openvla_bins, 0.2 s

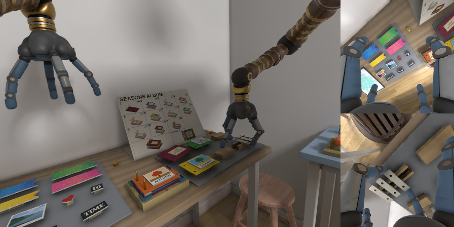R 330 119 734, 9 98 19, -60 -10 80, 88, tips 0 -53 179, 144 0 159, 0 54 179, -145 0 158. L -336 -53 485, 8 97 25, 71 -23 67, 195, tips 0 110 179, 110 0 179, 0 -110 179, -110 0 179. Base. Camera 1125, -8 -98 -19

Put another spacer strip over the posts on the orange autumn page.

128 129 128 128 128 128 111 128 128 128 128 128 128 128 128 128 130 128 129 128 128 128 128 128 128 255 128 128 128 128 128 128 128 128 128 128 128 128 128 128 128
